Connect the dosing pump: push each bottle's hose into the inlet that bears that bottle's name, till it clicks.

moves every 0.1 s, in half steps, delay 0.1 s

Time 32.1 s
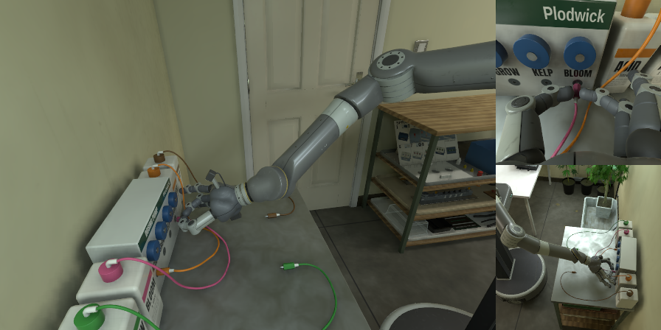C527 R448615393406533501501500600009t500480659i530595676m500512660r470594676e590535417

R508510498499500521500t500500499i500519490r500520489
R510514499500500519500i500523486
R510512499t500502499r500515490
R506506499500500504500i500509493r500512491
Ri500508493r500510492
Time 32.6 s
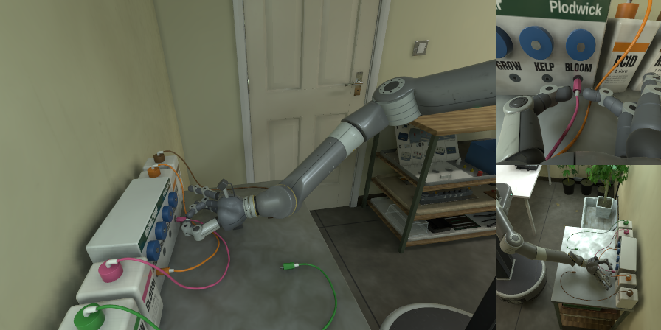C527 R449617393402518502502500600016t500479658i530616664m500518660r470614665e595549417

hold
Rt500501500m500499500r500504497
Rt500505500i500502498m500495500
hold
Rt500505500m500495500
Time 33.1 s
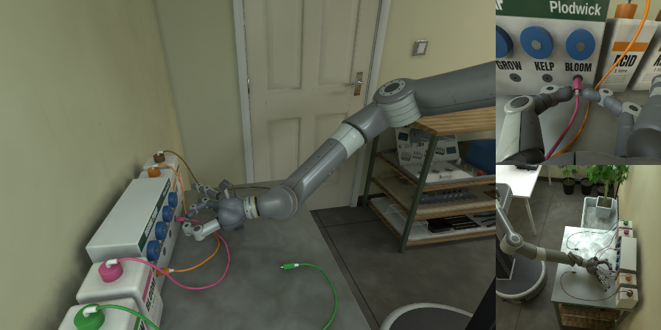C527 R450617393402517502502500600013t500480658i530624657m500517660r470625657e596550417

Rt500499500m500495500
Rt500502498i500499501m500495497r500499501
Rt500509494i500494505m500485491r500496504
Rt500515490i500493506m500478484r500493506
Rt500517489i500492506m500475482r500491507
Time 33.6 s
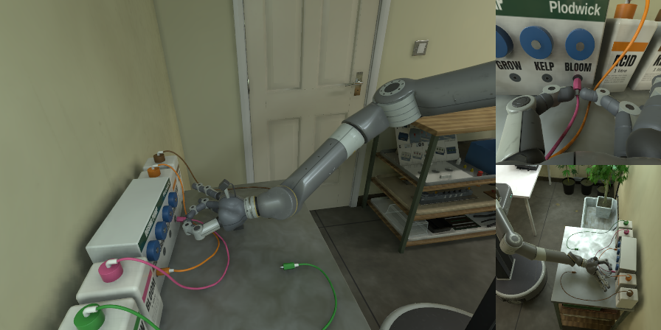C527 R450617393402517502502500600007t500482658i530623658m500513660r470624658e596550417

R500496500t500518489i500492506m500474482r500490508
R499490502500498500500i500492506r500493505
R490488501500496500500i500492505r500497502
R479492499500496500500i500492505r500498501
R471498498i500492505r500497502
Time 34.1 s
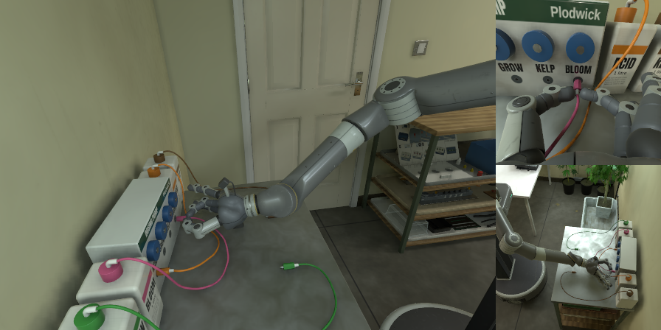C527 R450616393402518501501500600007t500483658i530611667m500513660r470609669e596549418

R466498497500498500500i500492505r500496502
R472498496i500492505r500496503
R480498494500498500500i500492504
Rr500497501
Rr500502498
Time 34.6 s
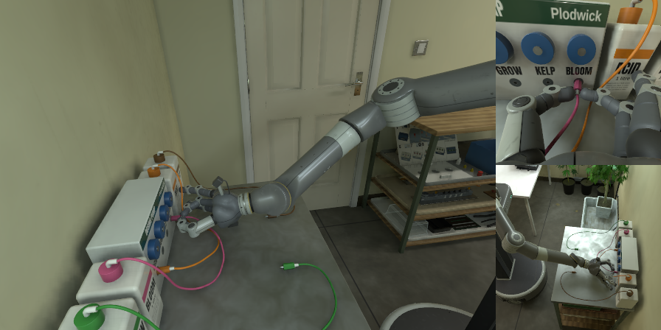C527 R446615393402518499499500600007t500483658i530599675m500513660r470606672e593549415

Ri500498501
hold
hold
R492498495500494500500
R492498497500490500500
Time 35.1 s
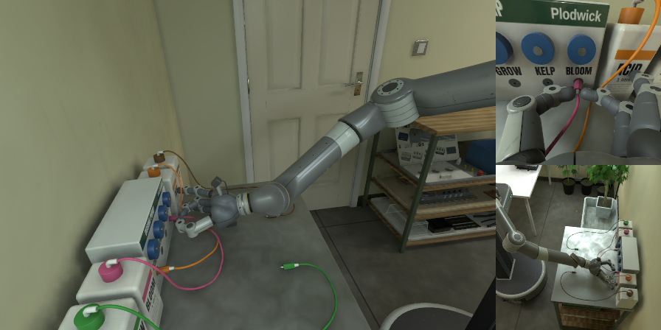C527 R445615393402518499499500600007t500483658i530597675m500513660r470601674e593549415

R488498500500488500500
R484498502500488500500e499510494
R480498501500486500500e493508488
R476498501500486500500e485500483
R470498495501488498500e476494475
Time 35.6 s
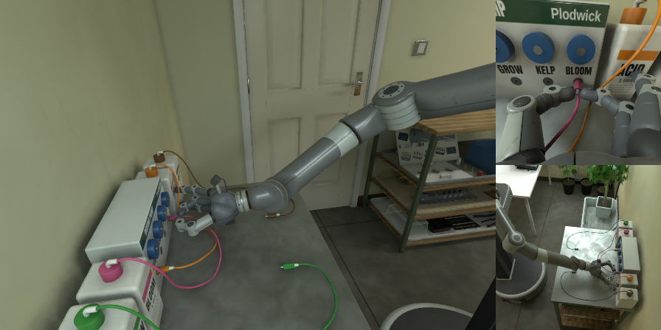C527 R443615394402517491491500600007t500483658i530600674m500513660r470601674e593551414

R466498490501488498500e470490469
R465498487499488497500e465490466
R466498483499490497500i500492504m500472482
R474496481
R477494480500492500500
